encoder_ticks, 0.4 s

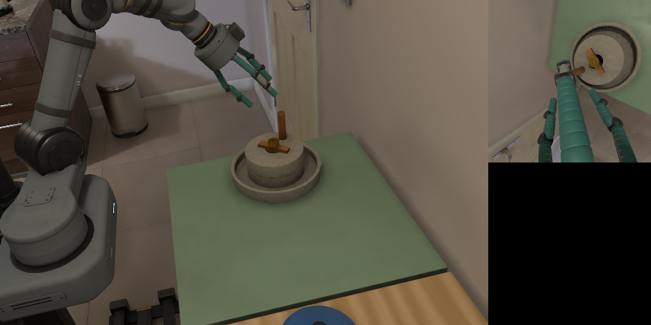R joints -86 49 28 92 -51 45 87, 552 373 1025, 59 -5 -80, -48 -83 -30, 85. Torso joints 732. Camera 363 -666 1593, 9 80 -60, 97 -19 -11
1068,2607,2363,3095,1466,2558,3039,85,732

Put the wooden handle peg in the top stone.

1081,2579,2322,3077,1483,2627,2981,90,732
